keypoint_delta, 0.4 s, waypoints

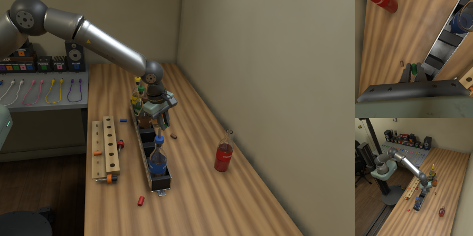R -3 526 779, 24 96 11, -68 25 -69, 15. Base. Camera 655, 5 53 85, 100 -9 0

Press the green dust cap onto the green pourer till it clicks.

R440447523552472494584469509 B500500500
